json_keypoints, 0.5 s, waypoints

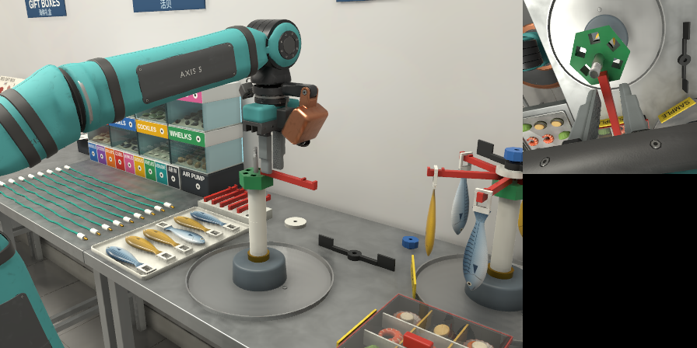R 449 105 260, -1 1 -100, 93 36 0, 24. Base. Camera 40 -677 528, 42 85 -31, 89 -45 -3
{"arm": {"points": [449.7, 103.1, 379.9, 428.3, 96.8, 260.0, 469.1, 112.8, 259.9]}, "base": [0.0, 0.0, 0.000]}

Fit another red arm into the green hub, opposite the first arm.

{"arm": {"points": [508.5, 224.0, 357.5, 493.1, 207.3, 237.7, 521.3, 240.8, 237.4]}}
